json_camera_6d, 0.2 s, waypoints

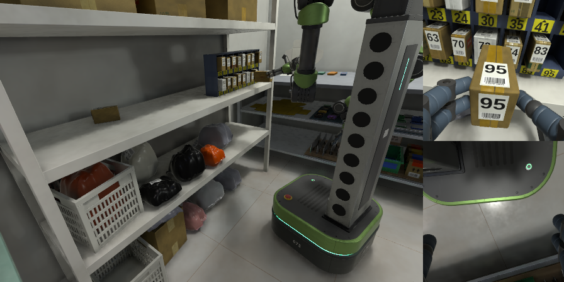R 797 29 1250, 6 91 41, -59 -30 75, 126, tips 0 -75 146, 12 74 147, -12 74 147. L 388 -440 1394, -77 13 63, 55 -37 75, 44, tips 0 31 145, 12 -30 147, -12 -30 147. Base. Camera 1114, -6 -91 -41
{"right": {"position": [0.797, 0.029, 1.250], "rotation": [-0.807, 0.286, -0.517, -0.588, -0.305, 0.749], "gripper": 0.126, "thumb": [0.000, -0.075, 0.146], "index": [0.012, 0.074, 0.147], "middle": [-0.012, 0.074, 0.147]}, "left": {"position": [0.388, -0.440, 1.394], "rotation": [-0.329, -0.921, -0.211, 0.553, -0.369, 0.747], "gripper": 0.044, "thumb": [0.000, 0.031, 0.145], "index": [0.012, -0.030, 0.147], "middle": [-0.012, -0.030, 0.147]}, "base": [0.000, 0.000, 0.000]}

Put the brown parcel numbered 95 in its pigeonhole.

{"right": {"position": [0.797, 0.029, 1.250], "rotation": [-0.807, 0.286, -0.517, -0.588, -0.305, 0.749], "gripper": 0.126, "thumb": [0.000, -0.075, 0.146], "index": [0.012, 0.074, 0.147], "middle": [-0.012, 0.074, 0.147]}, "left": {"position": [0.431, -0.470, 1.456], "rotation": [-0.330, -0.923, -0.197, 0.595, -0.365, 0.716], "gripper": 0.029, "thumb": [0.000, 0.019, 0.143], "index": [0.012, -0.020, 0.145], "middle": [-0.012, -0.020, 0.145]}, "base": [0.000, 0.000, 0.000]}
